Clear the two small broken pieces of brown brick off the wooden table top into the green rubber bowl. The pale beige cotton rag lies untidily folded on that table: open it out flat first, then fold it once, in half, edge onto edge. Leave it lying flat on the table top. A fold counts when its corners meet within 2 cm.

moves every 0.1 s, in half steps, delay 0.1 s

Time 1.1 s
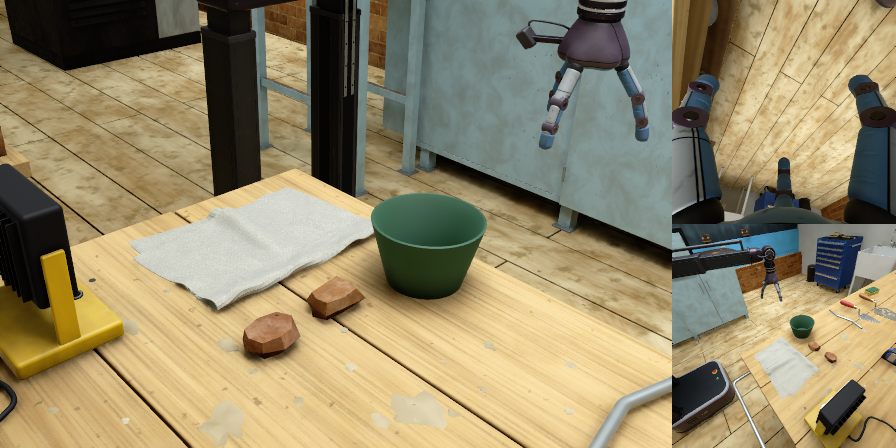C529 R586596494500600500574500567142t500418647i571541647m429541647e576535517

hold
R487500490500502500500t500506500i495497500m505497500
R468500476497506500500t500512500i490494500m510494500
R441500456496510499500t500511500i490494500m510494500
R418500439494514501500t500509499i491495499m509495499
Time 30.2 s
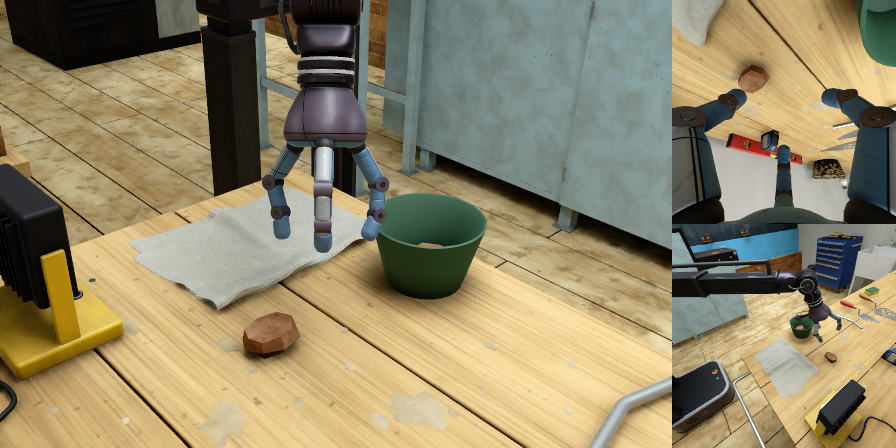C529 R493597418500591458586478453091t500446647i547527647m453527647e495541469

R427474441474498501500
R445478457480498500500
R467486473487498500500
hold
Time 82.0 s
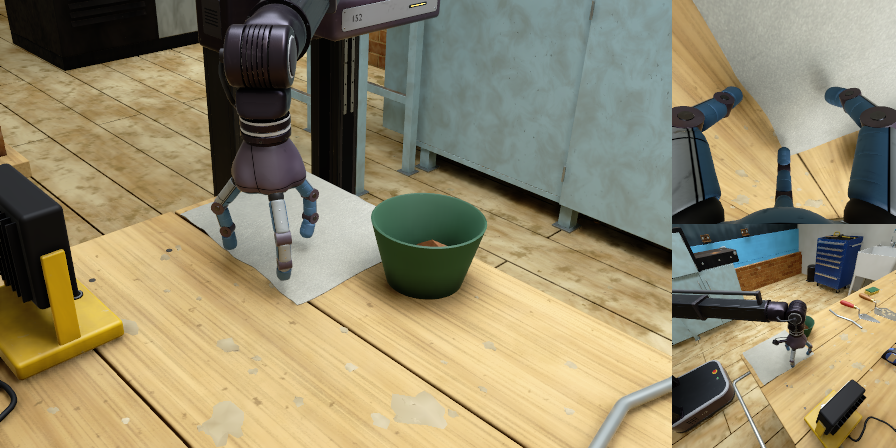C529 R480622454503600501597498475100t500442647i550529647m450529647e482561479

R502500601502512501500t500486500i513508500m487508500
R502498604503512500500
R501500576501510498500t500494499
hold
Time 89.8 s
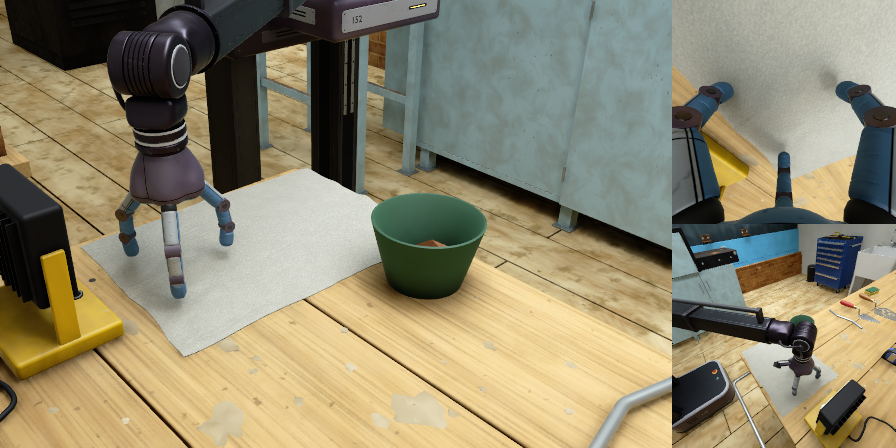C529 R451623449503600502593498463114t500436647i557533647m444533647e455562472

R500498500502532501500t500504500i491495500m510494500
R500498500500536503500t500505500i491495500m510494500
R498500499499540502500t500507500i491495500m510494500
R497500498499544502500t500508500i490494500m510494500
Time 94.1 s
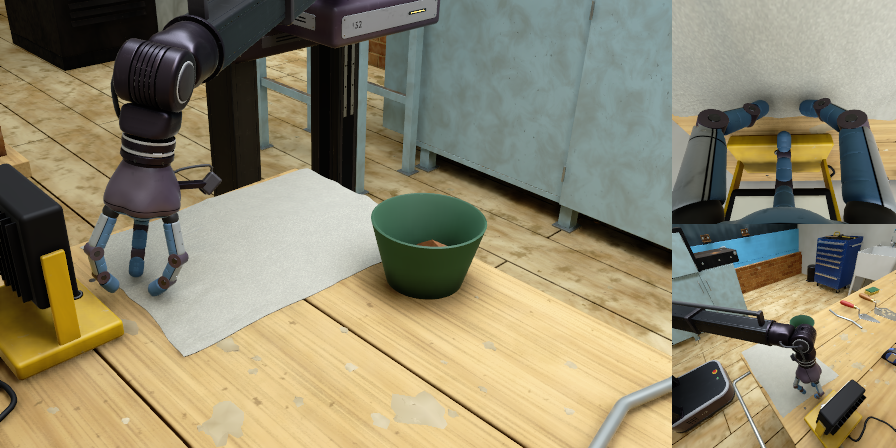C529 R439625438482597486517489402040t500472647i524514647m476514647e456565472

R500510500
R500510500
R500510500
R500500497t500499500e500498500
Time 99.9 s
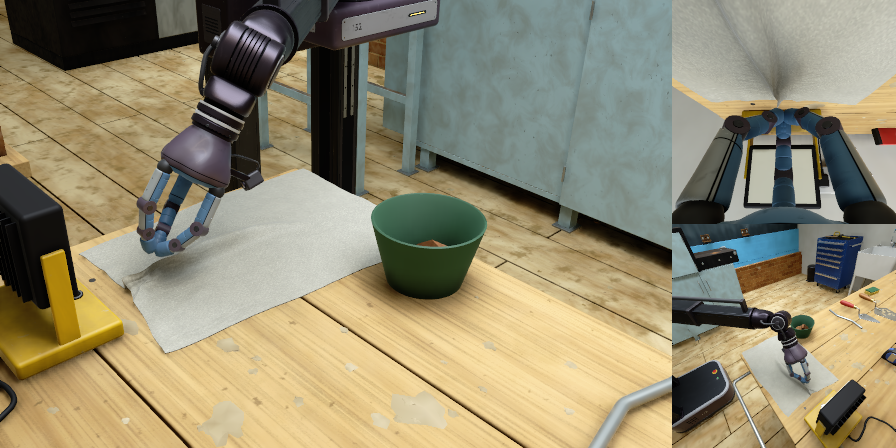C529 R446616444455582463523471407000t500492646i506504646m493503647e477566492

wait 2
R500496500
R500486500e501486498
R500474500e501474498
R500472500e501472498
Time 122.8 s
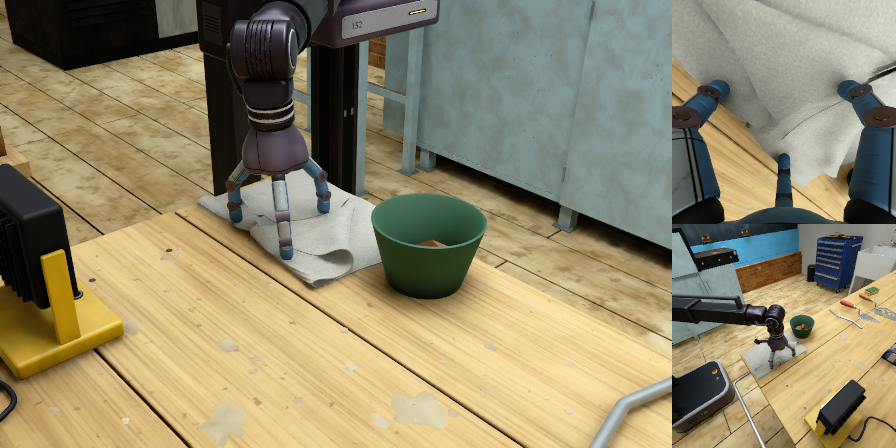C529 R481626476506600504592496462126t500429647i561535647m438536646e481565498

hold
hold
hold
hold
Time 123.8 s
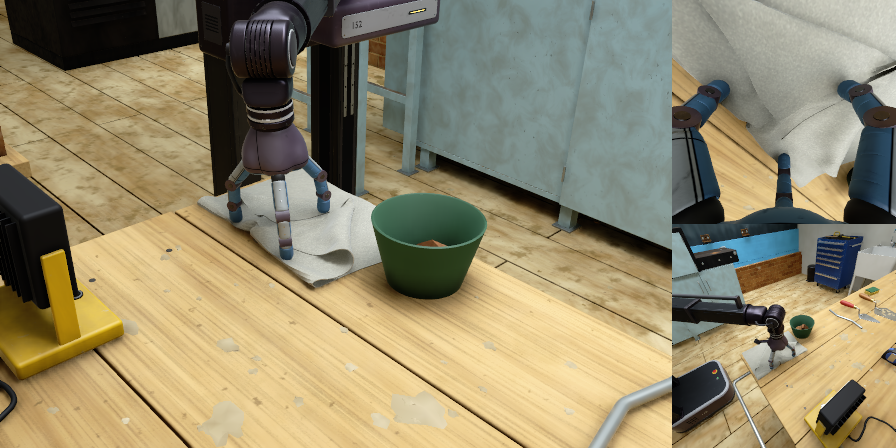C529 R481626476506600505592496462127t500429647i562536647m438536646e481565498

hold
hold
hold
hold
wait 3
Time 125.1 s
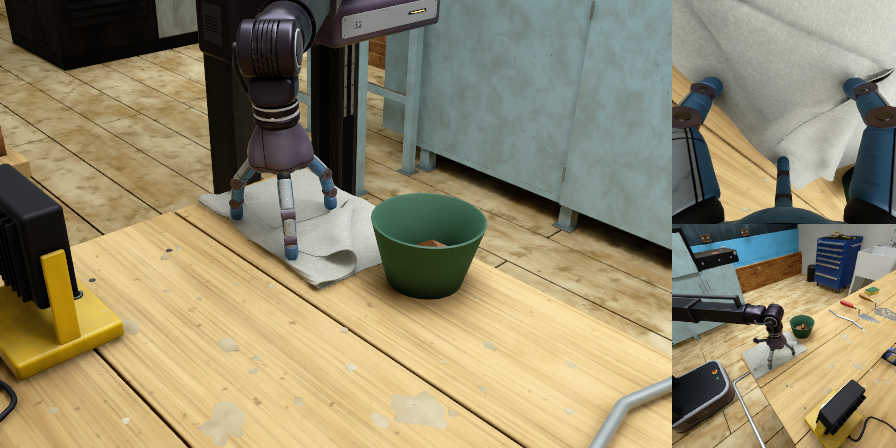C529 R486626480506600505593496464139t500422646i566538646m432538646e485565502

R554500548
R553500549501494498500
R553500549
R556500549
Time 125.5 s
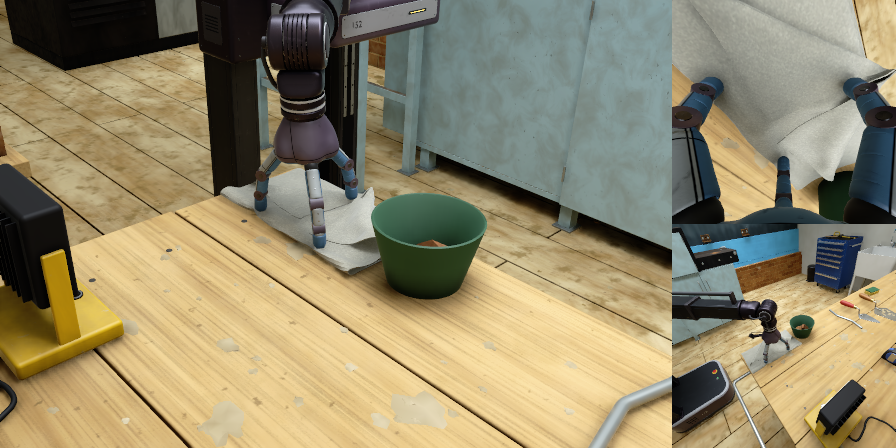C529 R493626487506600505594496467138t500422646i566538646m432538646e493565510

R556500549
R556500549
R555500551
R555500551
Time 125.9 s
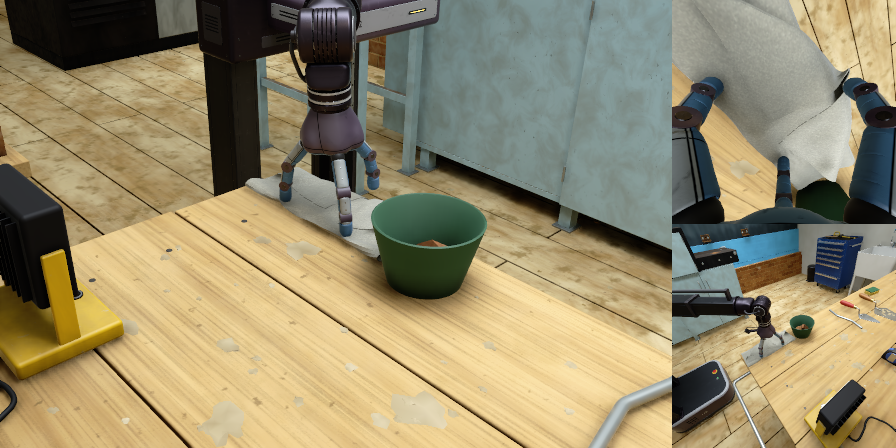C529 R502626495506600505595496468138t500422646i566538646m432538646e501565518

R551500548
R545500541
R535500531
R521500518
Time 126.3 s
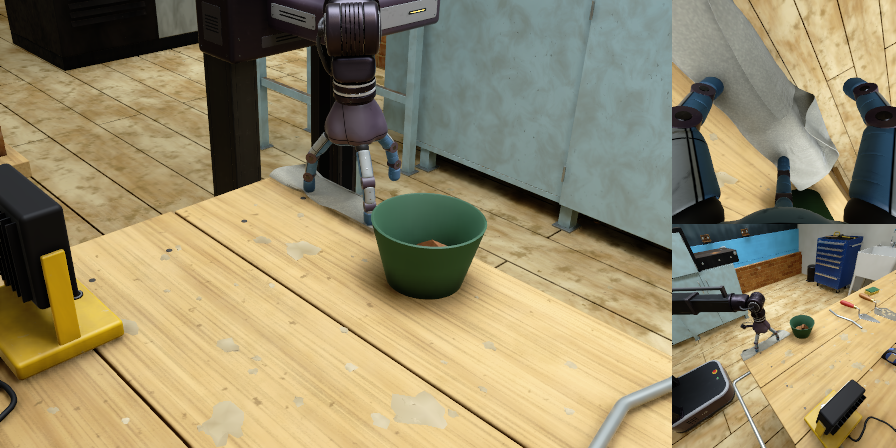C529 R511626503506600505595496468138t500422646i566538646m433538646e507565525

hold
hold
hold
hold
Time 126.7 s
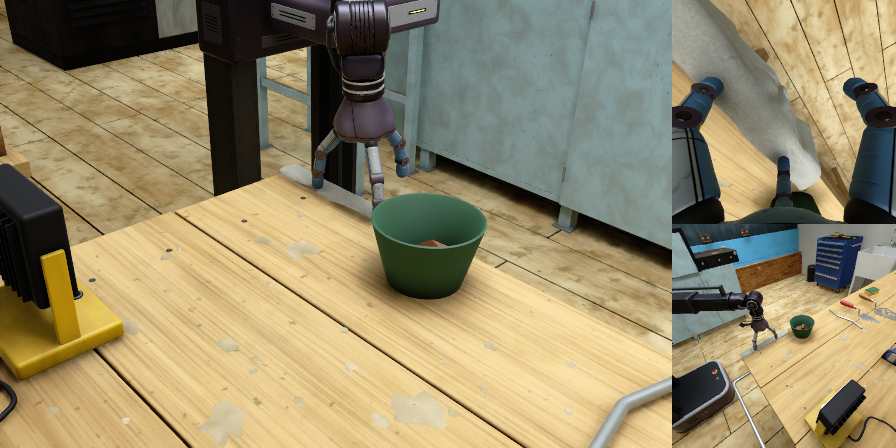C529 R512626504506600505595496468138t500422646i566538646m433538646e508565526

hold
hold
hold
hold
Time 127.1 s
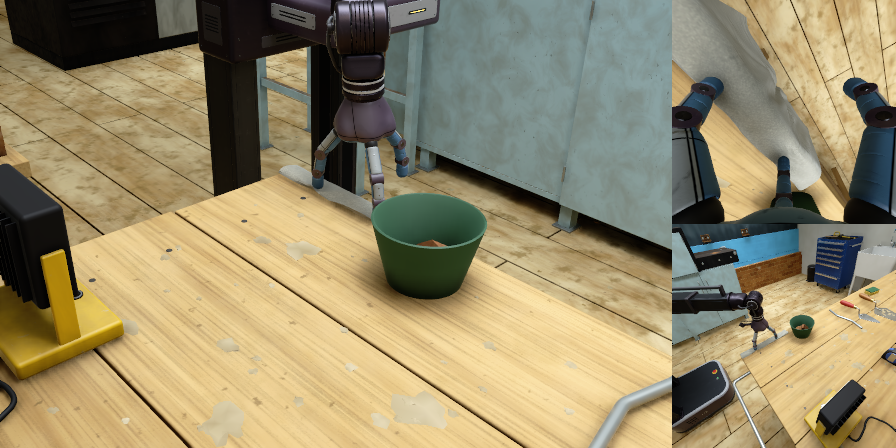C529 R512626504506600505595496468138t500422646i566538646m433538646e508565526

hold
hold
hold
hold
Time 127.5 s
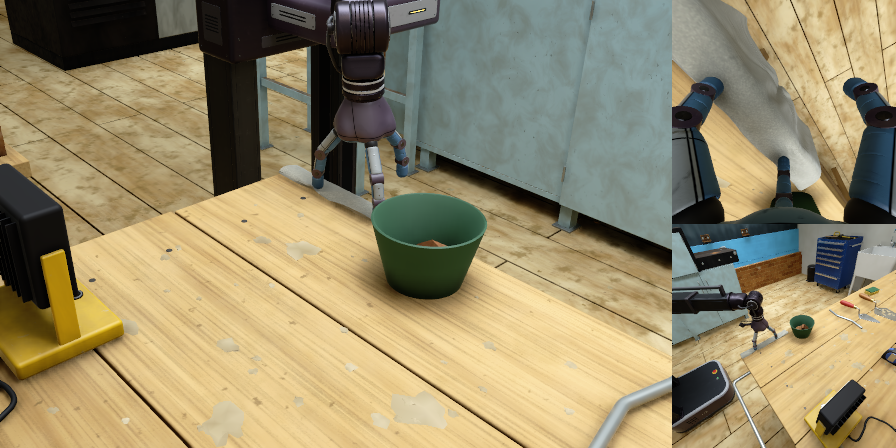C529 R512626504506600505595496468138t500422646i566538646m433538646e508565526

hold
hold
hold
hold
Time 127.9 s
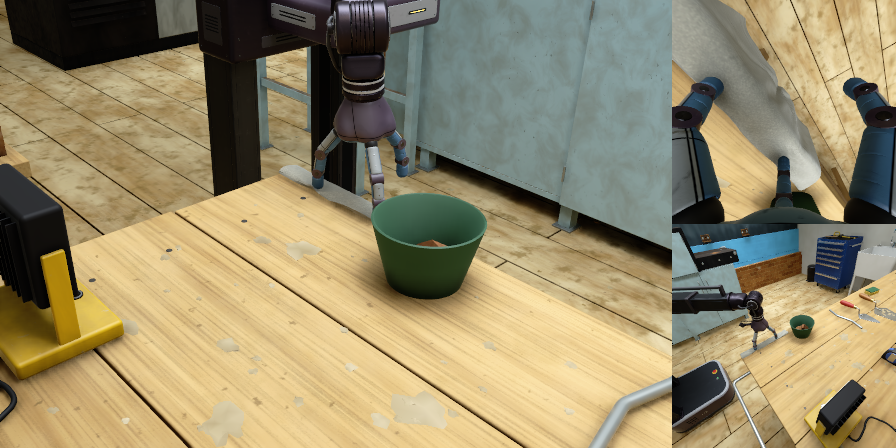C529 R512626504506600505595496468138t500422646i566538646m433538646e508565526

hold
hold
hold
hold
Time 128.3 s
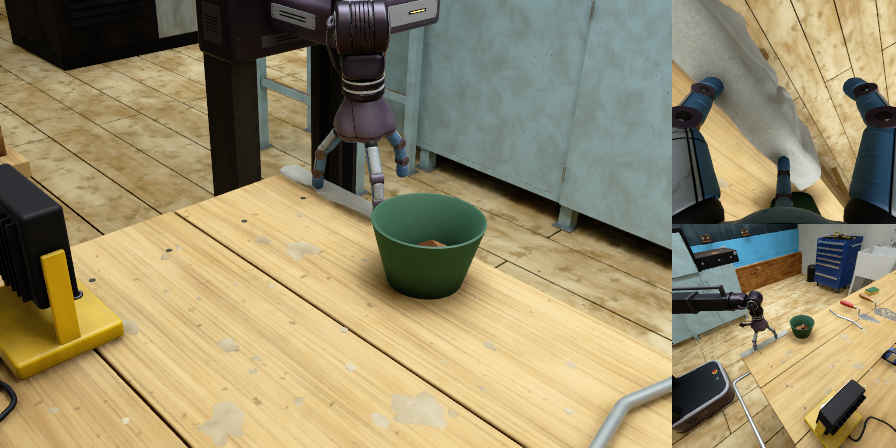C529 R512626504506600505595496468138t500422646i566538646m433538646e508565526

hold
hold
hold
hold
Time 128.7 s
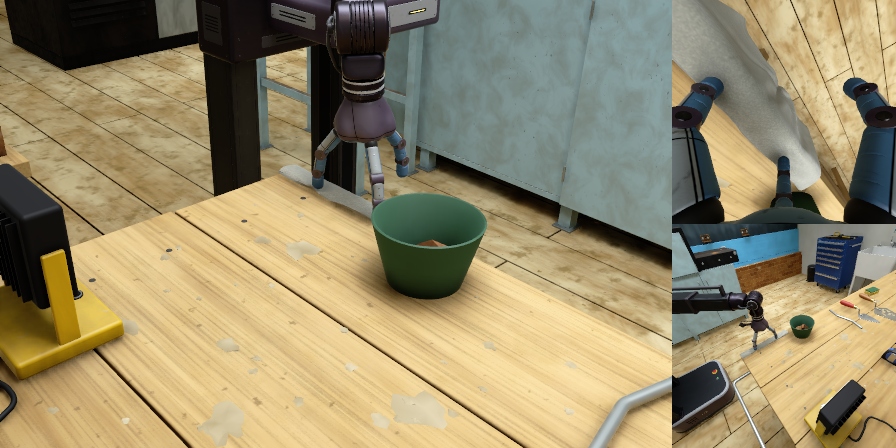C529 R512626504506600505595496468138t500422646i566538646m433538646e508565526

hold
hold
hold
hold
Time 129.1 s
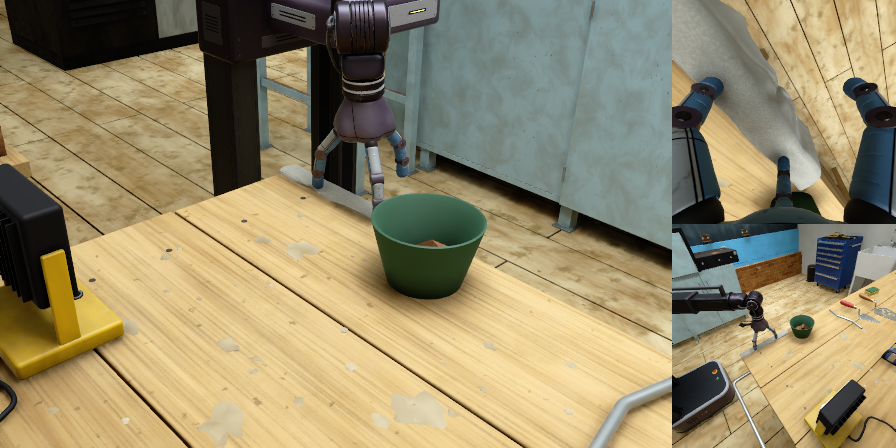C529 R512626504506600505595496468138t500422646i566538646m433538646e508565526

R502502501
hold
hold
R503502500
hold
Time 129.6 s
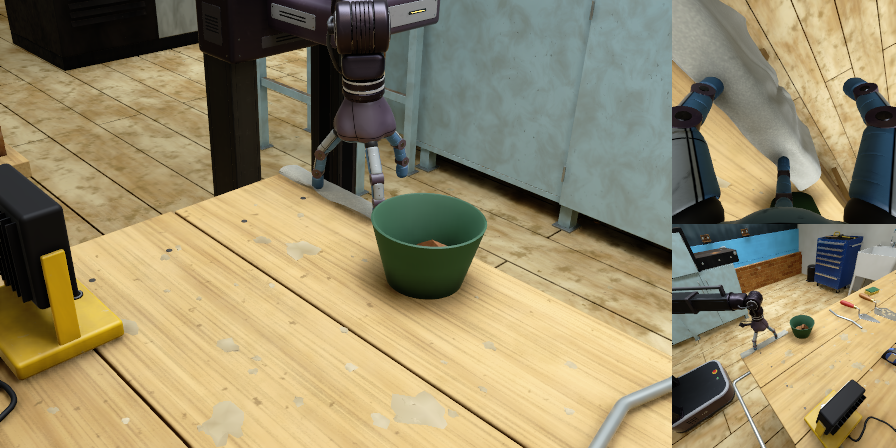C529 R512626504505600505595497468138t500422646i566538646m432538646e508565526

hold
R492502491
R480502480
R465502467
R455502454
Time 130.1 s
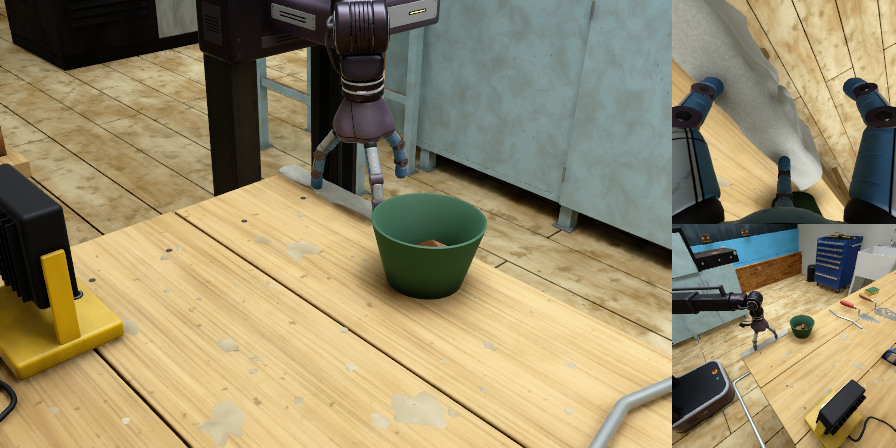C529 R510626502505600505595496468138t500422646i566538646m434540646e507565523

R448502449
R445502447
R445502447
R443502445
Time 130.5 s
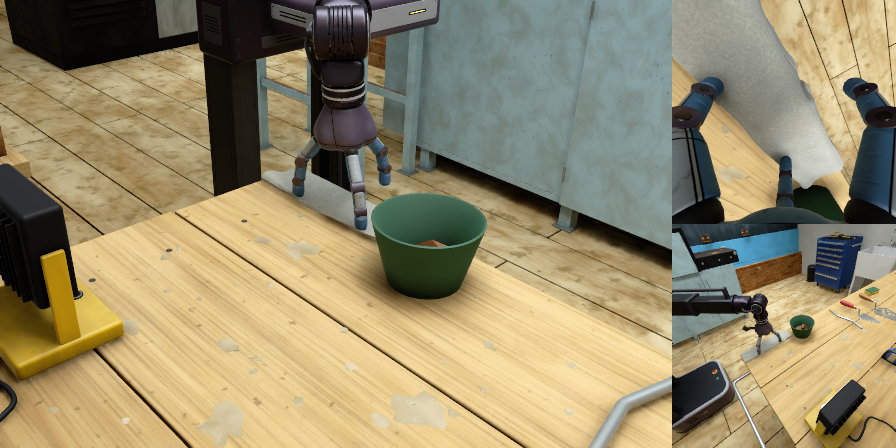C529 R502626495505600505595497468138t500423646i566538646m435541646e499565515

R443502445
R443502445
R443502445
R442502447
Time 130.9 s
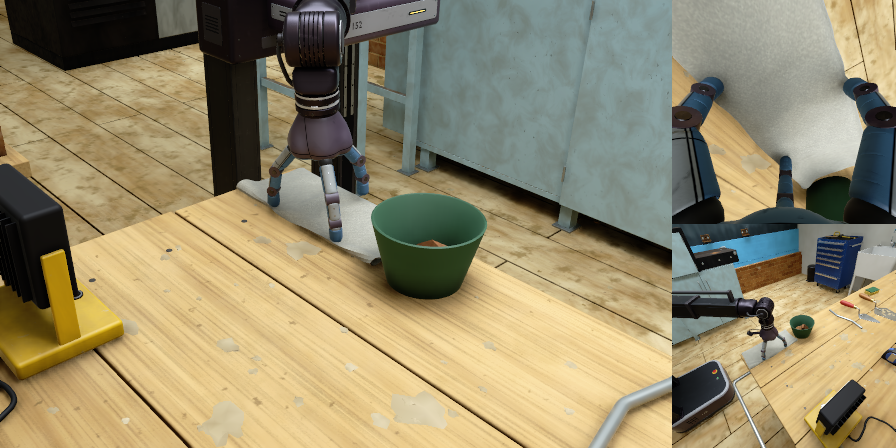C529 R493626486505600505595497468138t500423646i566538646m435541646e491565507

R445502447
R445502447
R443502445
R444502448
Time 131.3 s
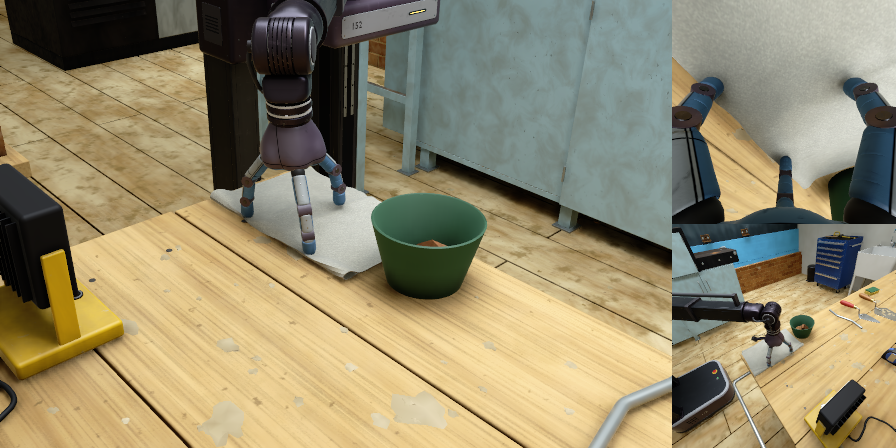C529 R483626477505600505595497468138t500423646i566538646m435541646e483565499

R453502455
R463502465
R477502478
hold
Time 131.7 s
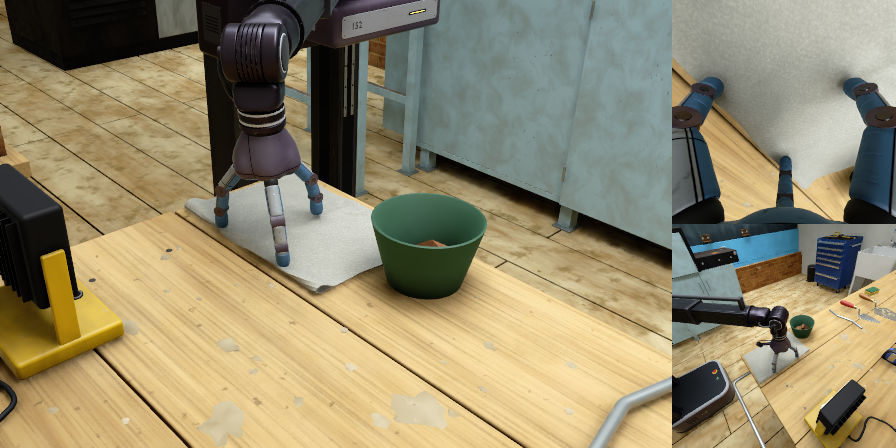C529 R477626471505600505595497468138t500423646i566538646m435541646e478565493

hold
hold
hold
R498496496
R498484496e496482495
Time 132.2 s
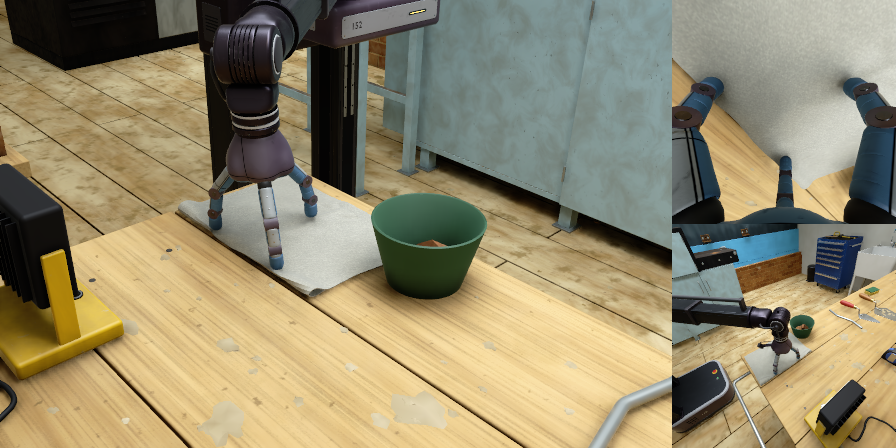C529 R476626471505600505595497468137t500423646i566538646m434540646e477565492

R500468497e496466495
R500456500e498456496
R502458501e500460497
R500474500
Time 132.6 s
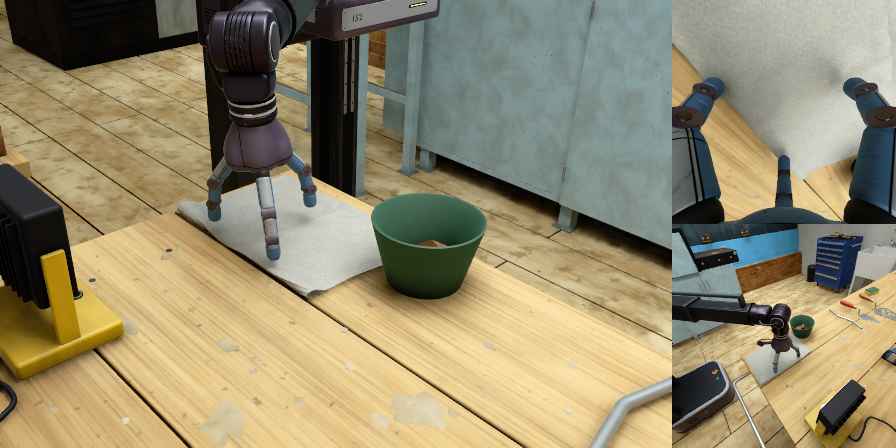C529 R476620470506600505595496468136t500424647i566538646m434538646e477559492

R500508500e500506500
hold
hold
hold
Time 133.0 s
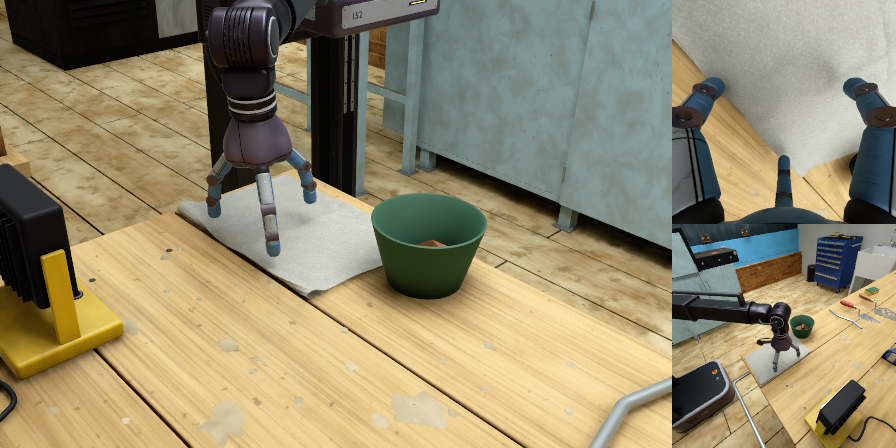C529 R476621470506600505595496468136t500424647i566538646m434538646e477560492

hold
R500498500
R500490500e500488500
R500472500e500472500
R500454500e500456500
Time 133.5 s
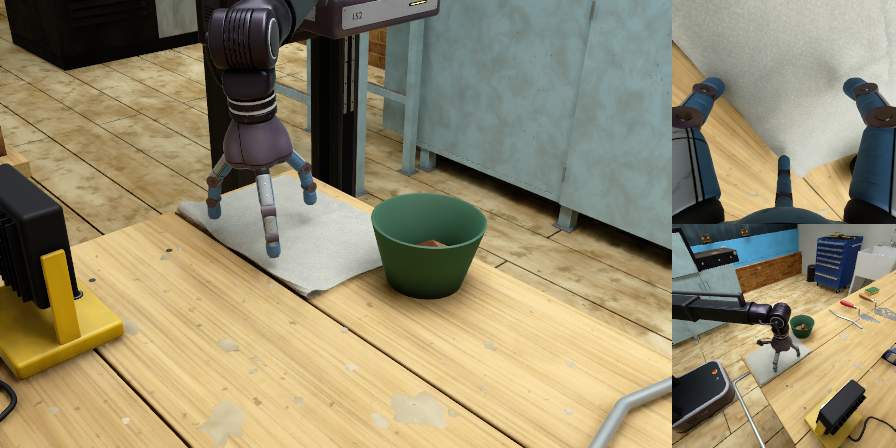C529 R476621470506600505595496468136t500424647i566538646m434538646e477559492

R500436500e500446500
R500430500e498442499
R500428500e498442499
R500430500e500442500
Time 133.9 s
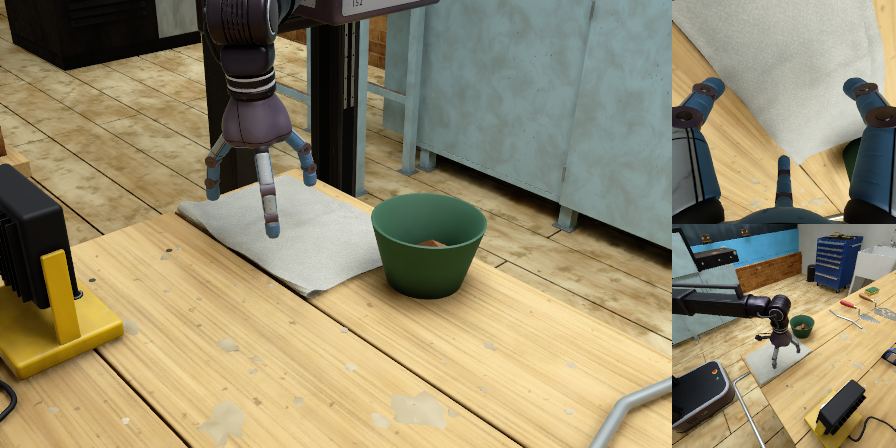C529 R476611470506600506595496468136t500424647i566538646m434538646e476549492

R500430500e500442500
R500436500e502442501
R500450500e503450502
hold
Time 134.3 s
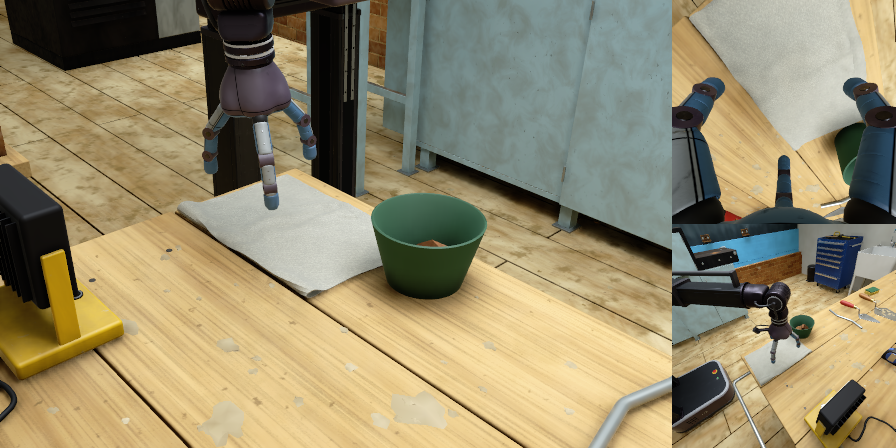C529 R476601470506600506595496468136t500424647i566538646m434538646e476539492

hold
hold
hold
R517500518499500502500
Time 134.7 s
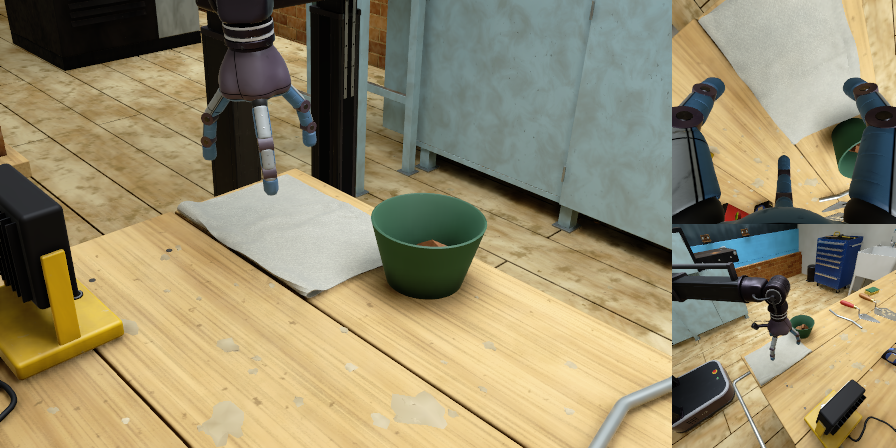C529 R476599470506600505595496468136t500424647i566538646m434538646e477538492

R538500536
R560500560498500503500
R576498576498500503500
R584500585498500503500
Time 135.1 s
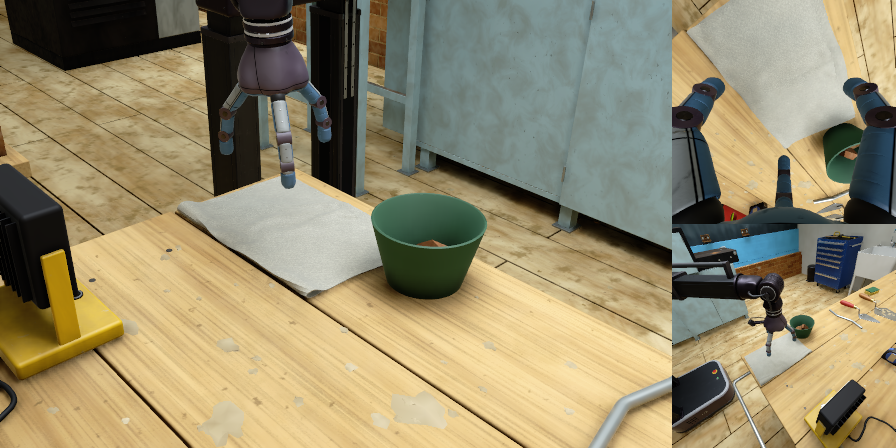C529 R484599478505600504595497468136t500424647i566538646m434538646e485538501

R587500587498500503500
R587500587498500503500
R589500588498500503500
R589500588498500503500
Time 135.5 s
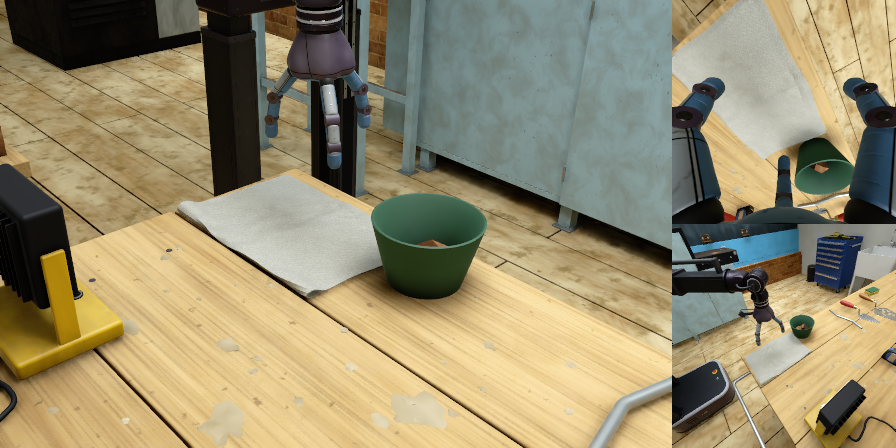C529 R499599493503600503595498468136t500424647i566538646m434538646e499538517

R589500588498500503500
R587500587498500503500
R584500585
R574500572497500500500
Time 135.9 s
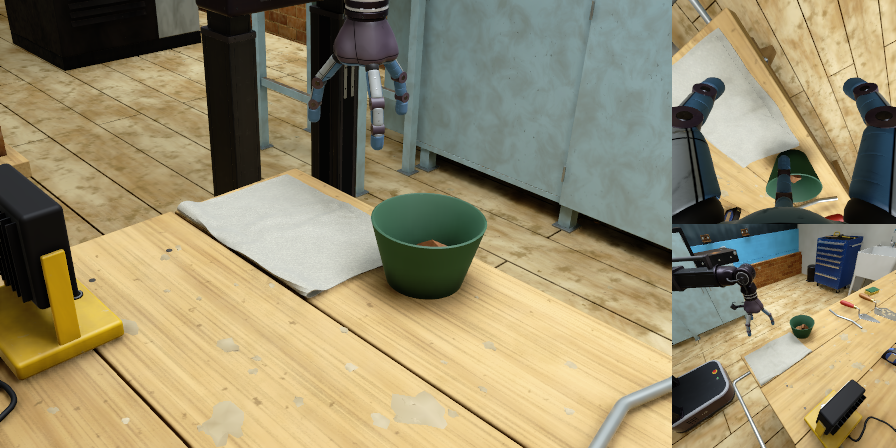C529 R514599508501600501595500468136t500424647i566538646m434538646e513538532

R557500555497500500500
R532500531
R515500514
hold
